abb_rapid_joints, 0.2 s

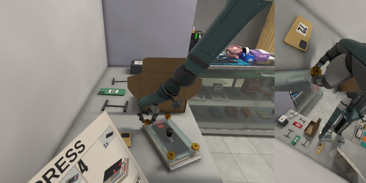R joints -24 46 106 -9 0, 584 255 52, 0 0 -100, 91 42 0, 9, tips 10 30 124, 17 62 125, 7 45 70. Torso joints 722. Base. Camera 291 636 452, 59 -64 -49, -73 -68 1
MoveAbsJ [-24.5,45.7,106.2,-9.1,-0.1], vmax, fine, tool0;
g_MoveTo 8.8;
Set_thumb [10.2,29.8,124.5];
Set_index [16.9,62.3,125.3];
Set_middle [6.5,45.0,69.6];
Set_torso [721.5];
Set_base [0.0,0.0,0.0];

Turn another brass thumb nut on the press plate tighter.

MoveAbsJ [-24.3,45.6,106.3,-9.1,-0.1], vmax, fine, tool0;
g_MoveTo 0.0;
Set_thumb [19.2,37.9,121.4];
Set_index [16.6,55.6,122.3];
Set_middle [6.5,44.9,68.8];
Set_base [-0.1,0.0,0.0];
